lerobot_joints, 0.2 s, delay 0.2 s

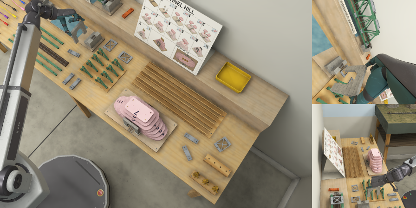R joints -36 95 270 -42 -75 23, 770 369 219, 5 -50 -87, 99 11 -1, 58, tips 15 -6 122, 16 101 120, 7 33 70, -8 29 64, -17 31 56. Torso joints 693. Base. Camera 376 -523 1386, 27 23 -93, 66 -75 0
{"j1.pos": -36.2, "j2.pos": 95.1, "j3.pos": 269.5, "j4.pos": -41.5, "j5.pos": -75.2, "j6.pos": 23.4, "grip.pos": 62, "thumb_x.pos": 15.0, "thumb_y.pos": -6.1, "thumb_z.pos": 122.0, "index_x.pos": 16.0, "index_y.pos": 100.6, "index_z.pos": 119.5, "middle_x.pos": 6.6, "middle_y.pos": 32.7, "middle_z.pos": 70.0, "ring_x.pos": -8.0, "ring_y.pos": 28.6, "ring_z.pos": 64.2, "little_x.pos": -16.9, "little_y.pos": 31.5, "little_z.pos": 56.0, "t1.pos": 693.3, "forward.pos": 0.0, "left.pos": 0.0, "turn_left.pos": 0.0}

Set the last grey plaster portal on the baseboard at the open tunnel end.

{"j1.pos": -31.9, "j2.pos": 94.9, "j3.pos": 254.6, "j4.pos": -44.0, "j5.pos": -81.9, "j6.pos": 31.2, "grip.pos": 46, "thumb_x.pos": 14.6, "thumb_y.pos": 9.7, "thumb_z.pos": 123.0, "index_x.pos": 16.1, "index_y.pos": 84.4, "index_z.pos": 122.6, "middle_x.pos": 6.5, "middle_y.pos": 32.4, "middle_z.pos": 70.6, "ring_x.pos": -8.1, "ring_y.pos": 28.6, "ring_z.pos": 62.8, "little_x.pos": -16.5, "little_y.pos": 31.1, "little_z.pos": 57.5, "t1.pos": 693.3, "forward.pos": 0.0, "left.pos": 0.1, "turn_left.pos": 0.0}
